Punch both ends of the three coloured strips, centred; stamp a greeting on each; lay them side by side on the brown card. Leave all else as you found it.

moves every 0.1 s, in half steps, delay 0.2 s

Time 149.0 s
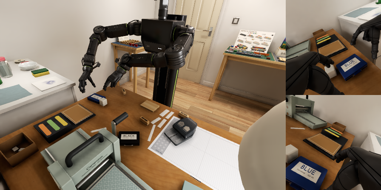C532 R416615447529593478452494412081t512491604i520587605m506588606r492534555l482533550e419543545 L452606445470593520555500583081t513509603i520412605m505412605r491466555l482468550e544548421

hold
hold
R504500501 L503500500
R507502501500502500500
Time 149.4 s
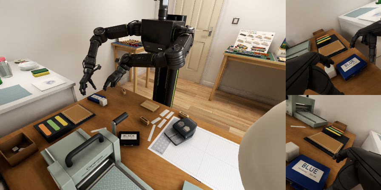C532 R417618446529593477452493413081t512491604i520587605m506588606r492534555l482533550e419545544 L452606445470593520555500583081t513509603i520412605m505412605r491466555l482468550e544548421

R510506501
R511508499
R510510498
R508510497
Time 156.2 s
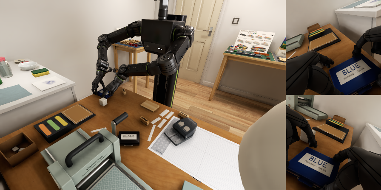C532 R430626460526593474443493418064t514503606i520579606m505580606r491535547l482535543e422559560 L446625449469593518554502584081t513509604i520412605m505412605r491466555l482468550e537560429

Lt500497501i500503500m500503500
Lt500492501i500509500m500509500
Lt500489501i500512500m500512500
Lt500494501i500512500m500512500
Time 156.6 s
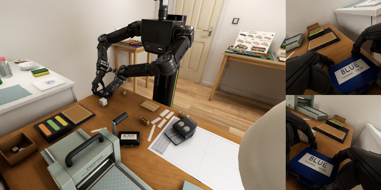C532 R430626460526593474443493418064t514503606i520579606m505580606r491535547l482535543e422559560 L446626449468593517553502584081t513508604i520415605m505414605r491466555l482468550e537561430

Lt500496501i500503501m500502500
Lt500477502i499511501m500509500r500500498l500499498
Lt501456498i498519500m500517498l501500498
Lt502452494i498524498m500521496r500500498l501500498
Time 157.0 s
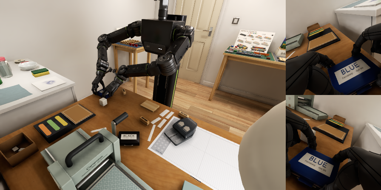C532 R430626460526593474443493418064t514503606i520579606m505580606r491535547l482535543e422559560 L446626449468593517553502585068t513503605i520423606m505422605r491466555l482468550e537561430

Lt503453492i498527497m500524495r500500498l501500498
Lr500500498
Lr500500498l500500498
Lr500500498l500500498
hold
Lr500500498l500499498
hold
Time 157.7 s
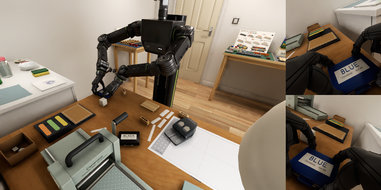C532 R430626460526593474443493418064t514504606i520580606m505580606r491535547l482535543e422559560 L446626449468593517553502585064t512499606i520423606m505423605r492466551l482467545e537561430

Lr500499498
L503498500501500499500
L503498500506500497500
L501494499510500492500
L501494499512500492500r500499499l500499499
L500492497514500491500
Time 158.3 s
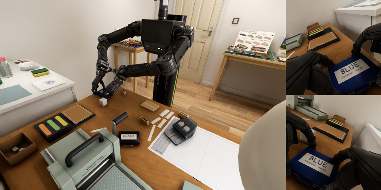C532 R430626460526593474443493418064t514504606i520580606m505580606r491535547l482535543e422559560 L446626449469593518553501585064t512499606i520423606m506423605r492465548l482466544e537561430

L501494499517500491500
Rt500545490i498475500m501480498r500501499 L501492499517500491500e493482496
L501492499517502491500t506454493m498524496r500499499
L501492499514502491500
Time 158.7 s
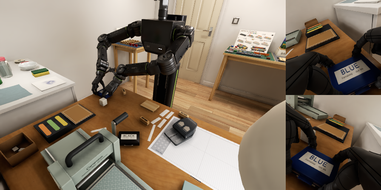C532 R430626461526593475443494418064t516503606i519580606m505579606r491535547l482535543e422559560 L445625449473593524553493584064t511499606i520423606m506422605r492464547l482465543e536560429

Rt497545490
L501496499507500495500
hold
hold
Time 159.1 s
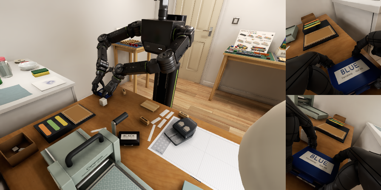C532 R430626460526593475443494418064t515503606i519580606m506579606r491536547l482535543e422559560 L445624449478592531553485583064t512499606i519423606m504423605r492464547l482465543e536557429

hold
Rt499535495i500480501m500485499 L504502501493502505500t503464497i499520499m500518497
Rt499512500i500493501m500495500 L504504501486502509500t501488501i500507500m500506500
Rt500499500i500501500m500501500 L506506503484502512500t500501500i500499500m500499500
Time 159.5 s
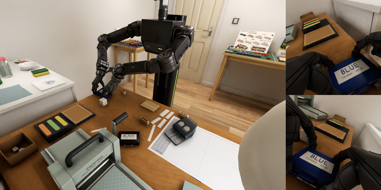C532 R430626460526593475443494418064t514503606i519581606m506579606r491536547l482535543e422559560 L445624449478592532553484583064t513500606i519424606m504423605r492464547l482465543e536557429

Rt500499500m500501500 L506506503485502511500i500499500
Rt500499500i500502500m500502500 Lt499500500i500498500m500498500
R501496501500500500500t500499500 L506498500494500503500t500501500i500498500m500498500
R496480504504498498500 L511478497496500502500i500497500m500497500
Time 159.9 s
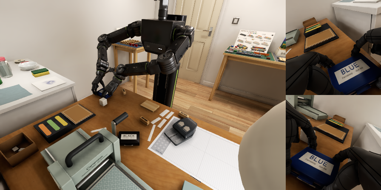C532 R430626460526593474443493418069t514500605i519583606m505581606r491536547l482535543e422559560 L445625449473593525555493583069t513503605i519422605m504422605r492464547l482465543e537559429

R492462506506498497500t499499500i501498500m500499500r500498509l500498507e486458495 L518458492494500503500t500501500
R499452507502500507500t499505499i501492500m500493499e490472508 L526440486493500502500t500501500i500496500m500496500r500500501l500500501
R513454506493506523500i501491500m500494500e499496516 L536434481493500499500t500502500m500496500r500503503l501502502
R536466508481512545500t500516500i500493501m500493500r500500501l501500501 L549428469490500491500i500497500r500501504l500502504e532442464
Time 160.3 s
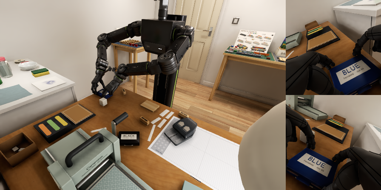C532 R429624461527593476443495418071t514499605i519583606m506582606r491535549l482534544e421557560 L447622448472593522555497583073t513504605i520418605m504419605r492464547l482465543e538558428

R553474507468516563500t499499500i500501500m500498500r500500501l501500501 L563424460488500484500m501498500r500502504l500501503e539432463
R564478504457516574500t499499499i500499499m500497499 L574420454486502479500t500501500r500501505e543426464
R568482502453512576500i500500499m500498500 L575420452486502477500t500501500l501500501e545424468
R561494501458508567500i500498500 L567430458486500479500r500500503l501500501e540424474
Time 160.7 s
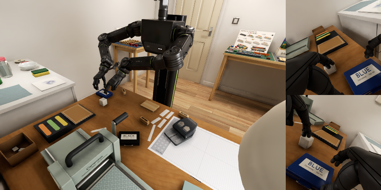C532 R433618462500594466443472423055t513508605i520575606m505574606r491534556l482533550e424563564 L455609442476596515555500584079t513506605i520414605m505414605r492466552l482467546e545547420

R548510500466504553500i500498500 L553446465489500482500l500500501e526426483
R528530499479502532500r500500499 L534466480l500500501e512446492
R512540495 Ll500500501e506472497
R498532490 Ll500500501
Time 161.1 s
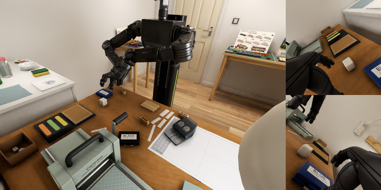C532 R441616462468579448455439435055t512506604i520573606m505573606r491534556l482533550e429573563 L466599436486599509555501583080t513506604i520414605m505414605r492466555l482467548e550537417

R491518483 Ll500500501
R492506485 Ll500500501
R495498490 Ll500500501
R500488497
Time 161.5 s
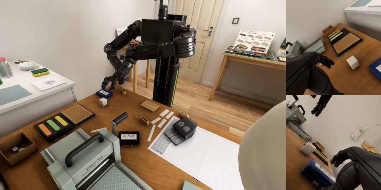C532 R441621460463574444459433438054t512506604i520572605m505573606r491534555l482533550e432577561 L468597435488599508555500583080t513507604i520414605m505414605r492466555l482467549e551534417

R497474497
R495458493
R489444485
R484434472
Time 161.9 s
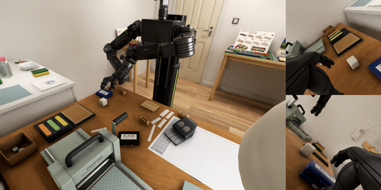C532 R440620458463574444459433438054t512505604i520572605m505573606r491534555l482533550e432577560 L468597435488599508555500583080t513507604i520414605m505414605r492466555l482467550e551534417

R474430460
R466436445e481472464
R458446436e483472453
R454462429e489478447
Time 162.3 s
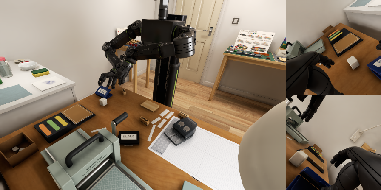C532 R437610455463575445459433438054t512505604i520572605m505573606r491534555l482533550e429574559 L468597435488599508555500583080t513507604i520414605m505414605r492466555l482467550e551534417

R452478427e497486446
R455496430e504496445
R460506440501500499500e506496449
R477498466519500488500
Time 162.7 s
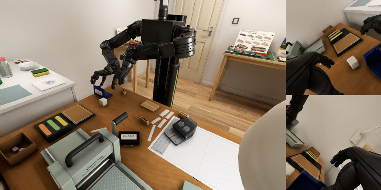C532 R430603443463575445459433438054t512505604i520572605m505573606r491534555l482533550e427570551 L467597435488599508555500583080t513507604i520414605m505414605r492466555l482467550e551534417

R496484496540500474500
R514468521564500458500
R523460534579500448500
R526460534578500449500e477404457
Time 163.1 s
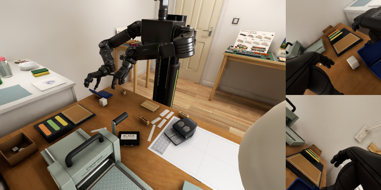C532 R425603436468581451455442432054t512505604i520572605m505573606r491534555l482533550e426566544 L467597434488599508555500583080t513507604i520414605m505414605r492466555l482467550e551534417

R526466528567498455500
R518478519542498471500
hold
hold
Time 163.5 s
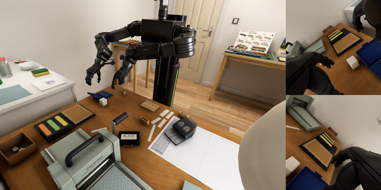C532 R429598442493599490445488417054t512506604i520572605m505572606r491534555l482533550e422551538 L468597435488599508555500583080t513507604i520414605m505414605r492466555l482467550e551534417

hold
hold
hold
hold
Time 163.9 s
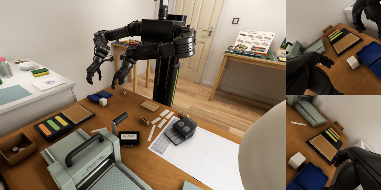C532 R430597443500600500445500416054t512506604i520572605m505572606r491534555l482533550e422549536 L468597435488599508555500583080t513507604i520414605m505414605r492466555l482467550e551534417

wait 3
L515504484494518495500t500499500
L529510464489538488500t500491502i500503501m500504500r500500499
L549520439481564480500t500499500i500501500m500502500r499500500
R503498503e500500500 L564526423475582477500t500494501i500502500m500503500e578474485
L573530413466594478500t500485501i500507501m500507500r500499498l501500498e587472487
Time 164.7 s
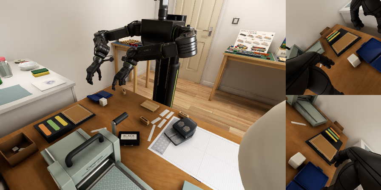C532 R430597443500600500445500416054t512506604i520572605m505572606r491534555l482533550e422549536 L470598431493600505565500576074t513502605i520415606m505416605r492466555l482467550e554533416

L579530409462598482500t500503499i501498499m499500500r500500501l501500500e589466491
L582530409458600487500m500497500r500500501e586474497
L582530409459600492500m500496500e584486500
L578532417459596498500i500495498l500500501e578500503
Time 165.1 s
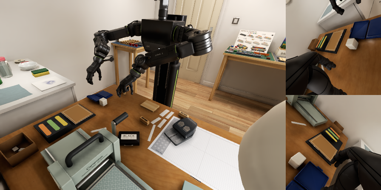C532 R430597443500600500445500416054t512506604i520572605m505572606r491534555l482533550e422549537 L482604416504599486595501531065t513498606i520422607m505419605r491466555l482467549e568529414

L572528423462590503500i500496498e563490505
L563528439471576506500i500496498e526474504
L543516450476556508500e517484505
L528508460482538508500e534524504
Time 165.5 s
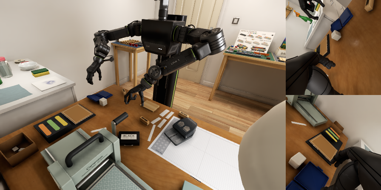C532 R430597443500600500445500416054t512506604i520572605m505572606r491534555l482533550e422549537 L495609401492593465597500476074t513505604i520420607m505417605r491466556l482467550e582527414

L522508469485530508500
L526508475489528506500
R501498501 L528508474489528506500
L528506474489528506500
